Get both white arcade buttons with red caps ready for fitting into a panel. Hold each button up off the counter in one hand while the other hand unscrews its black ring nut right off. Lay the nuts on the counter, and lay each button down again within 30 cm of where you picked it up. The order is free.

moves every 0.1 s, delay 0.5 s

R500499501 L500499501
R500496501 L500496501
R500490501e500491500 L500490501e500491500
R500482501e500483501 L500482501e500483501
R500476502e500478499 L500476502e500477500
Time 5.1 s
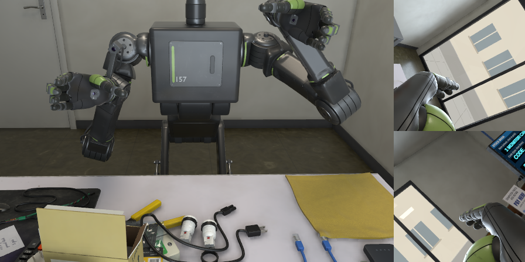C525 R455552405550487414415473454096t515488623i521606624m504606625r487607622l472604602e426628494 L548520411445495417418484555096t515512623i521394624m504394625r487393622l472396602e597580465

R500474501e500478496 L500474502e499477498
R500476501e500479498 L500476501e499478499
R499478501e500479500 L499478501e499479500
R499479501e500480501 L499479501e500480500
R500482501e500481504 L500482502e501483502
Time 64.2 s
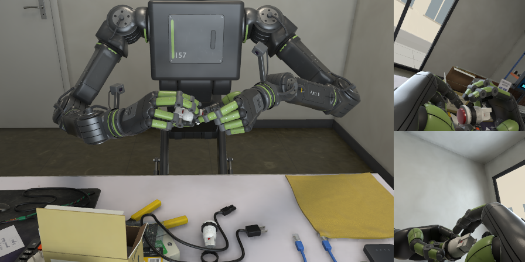C525 R501569415597522503520422441042t515518625i524575626m507575625r490540565l478539559e411598487 L507571416406530487493520598014t516473624i516432625m507455563r490457556l478458551e607586490

R500499501492498500500i500494500m500494500 L500499499509502500500
R499499501484496500500t500504500i500496500m500496500 L500499499516503500500
R499499501473494499500t500504499i500497499m500497499 L500500498527506500500
R499500501464492499500t501511497i499494498m499495497r500501498l501500498 L501500496536508500500e498475478
R499500501461491499500t501519495i499491497m499491496r500500497 L502500496539509500500e490484478
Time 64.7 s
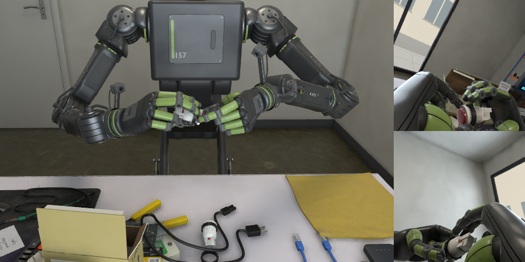C525 R501569415597522503520421443033t515522624i524571626m507571626r490540566l478539559e411598487 L507571415405529489494518598014t516473624i516432625m507455563r490457556l478458551e608585490

R498499501461490499500r500500497l501500497 L501500498538509501500
R497498502472493499500t502518495m500491497r500500497 L500499500527507500500
R498498502488497500500t502519495i498490498m500490497r500500497l501500498 L500498501512504500500
Rt502518495i498491498r500500497l500500498
Rt501516496m500491497r500500497l500500498
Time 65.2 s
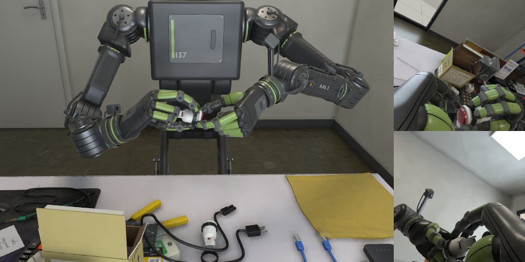C525 R501569415597523503523403493026t515525624i524567625m506567625r490540564l479539558e424599480 L507571414405526515505465594014t516473624i516432625m507455563r490457556l478458551e607574480

Rt500513497i499492498m500493498
R499499501501500500500t500506499i500496499m500497499r500500499
R499499501502501500500t500500499i500501500m500500499r500500502l500500501 L501499500498499499500
R499499501506502500500t500498500i500503500m500502500 L501499501493498499500
R499499501513503501500t500497500i500504500m500504500r500500501 L500498502487497500500
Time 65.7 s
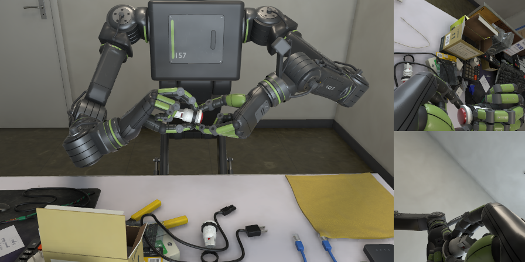C525 R501569415597522503521404520026t516526624i523567625m506567625r490540560l479539554e428596475 L507571415406520528512444582014t516473624i516432625m507455563r490457556l478458551e605572476

R500499501524505501500t500494500i500507500m500507500r500500502l501500502e491511517 L500499503476494500500
R501499501536508501500i500505500l500500502 L500499504464491499500
R501498501541510501500r500500502 L500498506459491500500
R501498502541510501500r500500502l500500502 L499497506459492500500
R501498501533508500500r500500502 L499498505467493500500
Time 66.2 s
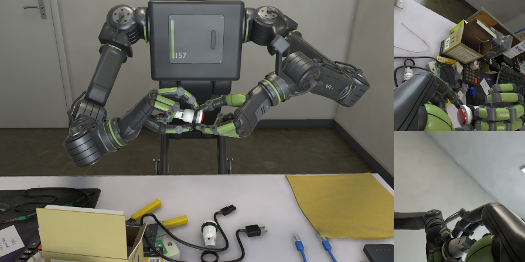C525 R500569415597523503522403509031t515523624i524570625m506570625r490540561l479539555e426597477 L507571415406523523509452587014t516473624i516432625m507455563r490457556l478458551e606572477

R500499501517505500500r500500502l500500502 L499499503482495500500
hold
Rr500501501
Rl501500501
R500499501t500504500i500495500m501495500
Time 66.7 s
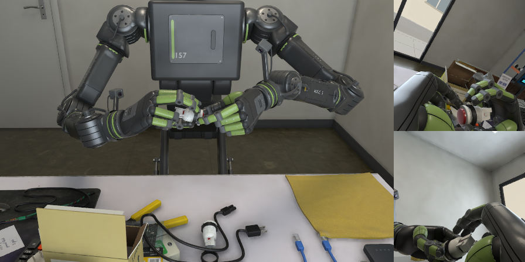C525 R501569415597522504520421442042t515518624i524575625m506576625r490540564l479539558e412598487 L508571415405530489494519598014t516473624i516432625m507455563r490457556l478458551e608585490

R500499501499499500500 L499499501501501500500
R500499501496499500500t500504500i500495500m500495500 L499499500505502500500
R499499501489498499500t500503500i500496500m500495500 L500499499511503500500
R499499501480495499500t499503500 L501499499520504501500
R499500501468492500500t499503500 L501500497532507501500
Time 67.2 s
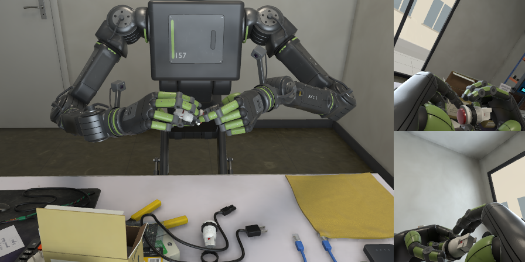C525 R501569415597523503520424438040t515519624i524574625m506575625r490540566l479539560e410598488 L508571415406529485492523597014t516473624i516432625m507455563r490457556l478458551e606588491

R499500501460491499500t500501500i500499500 L501500496540509500500e497473475
R499499501459490498500t501509498i499495499m499495498r500500499l500500498 L501499496541509500500e487484476
R498499501462491499500t502517496i499491498m499491497r500500497 L499499499538509500500
R498499502475494500500t502519495i499491497m500490496l500500497 L499498501524507500500
Ri499491497m500489496r499500497 L500498502509503500500
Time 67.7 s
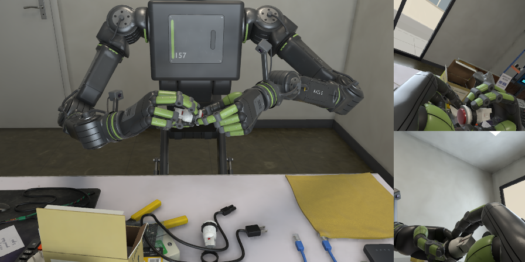C525 R501569415597523503523409466029t515523624i524568625m507568626r490541566l479539560e418600485 L507571415404529502500492600014t516473624i516432625m507455563r490457556l478458551e609578485

Rt500516496i499491498m500490497r499500497l501501498 Lt501476493
R500498501500500500500t499512497i499492498r500500497l501501498
R500499500t499510498i499493499m500493498r500500497l500501498
Rt499508498i499496499m500495498
R500500501501500500500t500503499i500498499m500498499r499500500l500500501 L499499501499500500500
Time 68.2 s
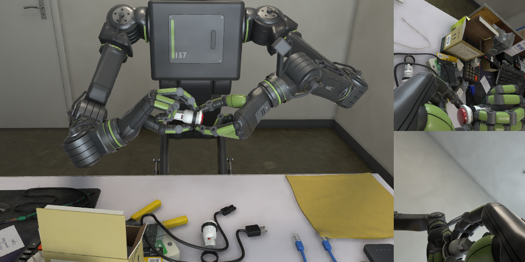C525 R500569415597522504521404520023t517527623i524565625m506566625r490540562l479539557e428596475 L508571414406520528512442581014t517473624i516432625m507455563r490457556l478458551e604572476

R500499501503501500500t500499500i500501500m500501500r500500502 L499499502497500500500
R500499501509502500500t500498500i500503500m500503500 L499499503491498500500
R501499501516504501500t500496500i500505500m500505500e496509511 L499498503483496500500
R502499501528507501500t499492500i500509500m500508500r500500502l500500501 L500498503472493500500
R501498501538509501500t499492500m500506500l500500502 L500499504461491500500
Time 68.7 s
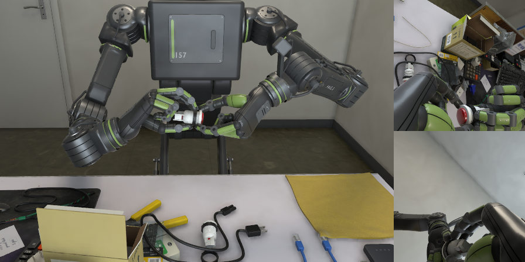C525 R500569415597522504521404520024t516526624i524565625m507567625r490540559l478541554e428596475 L508571414406520528511443581014t517473625i516432625m507455563r490457556l478458551e604572476

R501498502542510501500t499497501m500503500r500500503 L499498506457491500500
R501498501542510500500l500500502 L499497506458491500500
R500499501532508500500r500500502 L499498504468492500500
R499499501515504500500r500500502 L499500502485496500500
Rl500499501 L500500500
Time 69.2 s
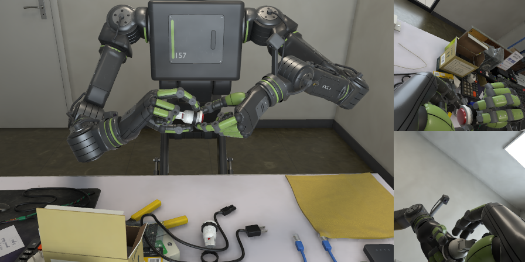C525 R501569415597523504523405477041t515518624i524574625m507575625r490540562l478540556e422600483 L508571414405529507502481598014t516473625i516432625m507455563r490457556l478458551e608577483

hold
Rl501499501
hold
Rt500506500i499495500m500495500
R500499501499500500500 L500499501500501501500
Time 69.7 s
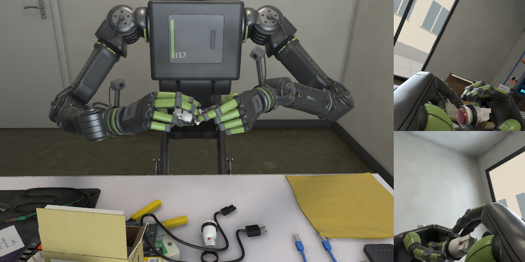C525 R501569415597522503519426436042t515518625i524576625m507576625r490540566l478540559e409597488 L507571415406529484492527596014t516473625i516432625m507455563r490457556l478458551e606589492

R500499501497499500500t500506500i500495500m500495500 L500499500502502502500
R500499501491498500500t500501500i500499500m500499500 L501499500510503502500
R500499501482496500500t500506498i500497499m499497499r500500499l500500499 L500499499518504501500
R499499501471493499500t501514497i499494499m499494498r500500497l500500498 L500499498529506500500
R498499501461491499500t501521494i499490498m499490497l501500497 L501500496539508500500e501471476
R498499501457490499500t501521494i499490498m500490497r500500497 L501501496543510501500e491481476
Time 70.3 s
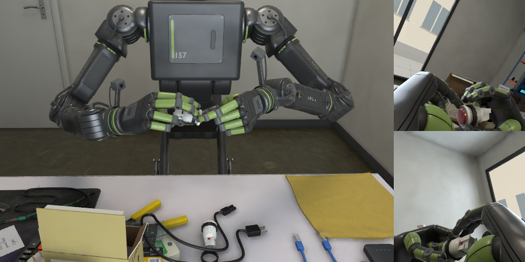C525 R501569415597522503519425437033t515523625i523571625m507571625r490540566l479539560e410598488 L507571415405528486493526596014t516473625i516432625m507455563r490457556l478458551e606588492

R498499501457490498500m500489496r500500497l501501497 L501501498543510501500t502475491
R498498502468492499500t502518495i499492498m500490497r500500497 L501500499532508500500
R498497502485496500500t502516495i499493498m500491497r500500497l500500498 L500498501515504499500
Rt502514496i499494499m500493498r500500497l500500498
Rt501512497i499495499m500494498l500500498
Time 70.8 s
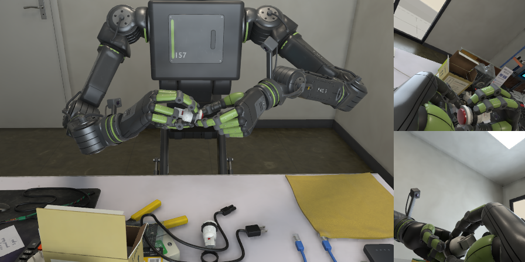C525 R501569415597523503523404484026t515527624i523568625m506569625r490540563l479539557e424599481 L507571414404525510504475597014t516473625i516432625m507455563r490457556l478458551e607576481

Rt501511497i499496499r500501498l500501498
Rt500506499i500498499m500497499r500500499l500500499 L501500500499500500500
R499500500502500500500t500501500i500499500m500499500r500500501l500500501 L501500500498500500500
R499499501505501500500t500498500i500502500m500502500 L501500500495499500500
R499499501510503501500t500496500i500504500m500504500e498507508 L501499501490497500500
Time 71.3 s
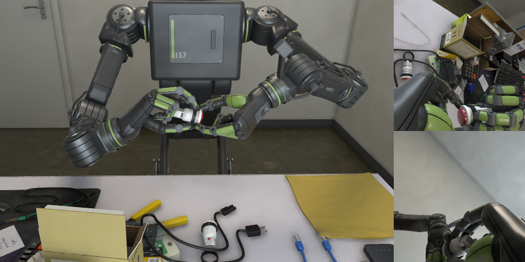C525 R500569415597522503521405523026t516527624i524568625m506569625r490540559l479540553e428596474 L507571415405517528513441580014t516473624i516432625m507455563r490457556l478458551e604572476

R500499501519505501500t500493500i500507500m500507500r500500502l500500502 L501499503481495499500
R501499502530507501500i500505500m500504500 L500498504470493499500
R501499502537508501500r500500502 L499498504462492500500
R501499501539509501500t500499500r500500502l500500502 L499498505460491500500
R501498500537509501500 L499498505462491500500
